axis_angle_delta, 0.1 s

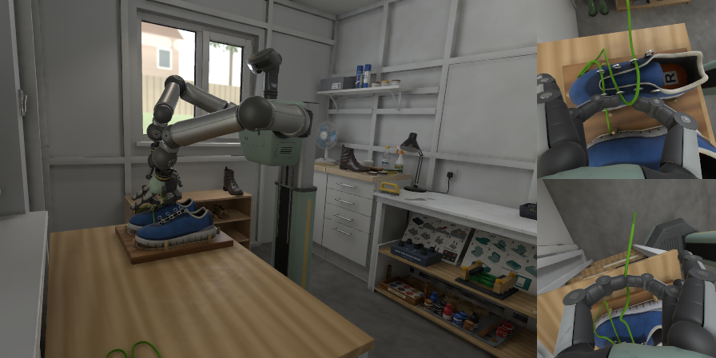R 480 -186 934, -12 -19 -97, -97 22 8, 0, tips 0 -8 129, 23 78 145, 0 4 130, -23 80 145. L 532 49 906, -11 -57 -81, -98 21 -2, 14, tips 0 16 129, 23 -98 133, 0 -15 131, -23 -100 131. Base. Camera 821 1224 1216, -53 -83 -17, -85 53 5

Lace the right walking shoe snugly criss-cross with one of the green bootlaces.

right position: -0.4 -1.8 0.3; rotation: -0.80 0.60 0.07 0.1; thumb: 0.0 0.8 -0.5; index: 0.0 0.0 0.0; middle: 0.0 -1.3 -0.9; ring: 0.0 0.0 0.0
left position: 0.0 0.0 0.0; rotation: -0.35 0.92 0.19 0.1; gripper: 1.6; thumb: 0.0 0.2 0.0; index: 0.0 -0.3 -0.3; middle: 0.0 -0.1 0.0; ring: 0.0 -0.2 -0.1
base: 0.0 0.0 0.0
